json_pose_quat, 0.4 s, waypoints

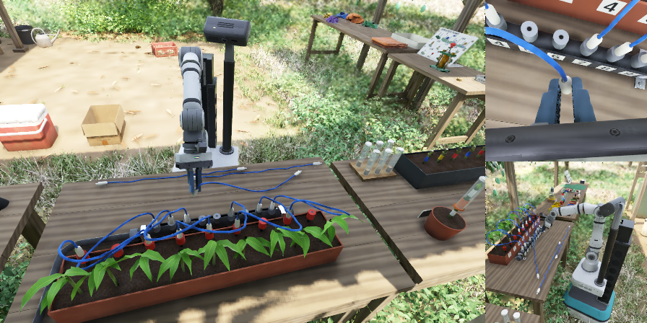R 536 78 117, 52 7 -85, 48 -85 22, 12. Base. Camera 1111 208 726, -77 3 -64, -2 100 6
{"arm": {"position": [0.536, 0.078, 0.117], "rotation": [0.041, 0.923, 0.273, 0.270], "gripper": 0.012}, "base": [0.000, 0.000, 0.000]}

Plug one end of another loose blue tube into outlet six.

{"arm": {"position": [0.560, 0.092, 0.129], "rotation": [-0.018, 0.923, 0.162, 0.348], "gripper": 0.000}, "base": [0.001, 0.000, 0.001]}
